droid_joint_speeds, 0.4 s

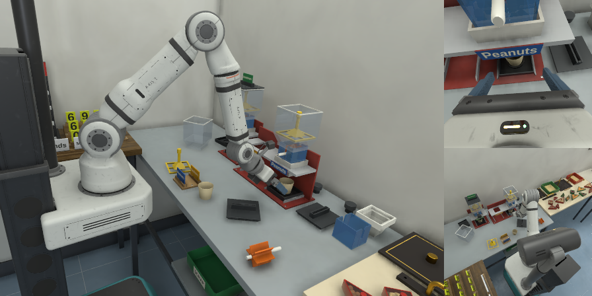R joints 25 38 127 -27 -33 9, 591 -189 67, 73 -7 -68, -9 -100 0, 106. Torso joints 454. Base. Camera -147 -845 585, 56 74 -38, 82 -57 7

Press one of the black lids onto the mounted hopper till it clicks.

[0.19, -0.25, -0.25, 0.23, 1.06, -0.33, 0.52, 0.000, 0.000, 0.000, 0.000]
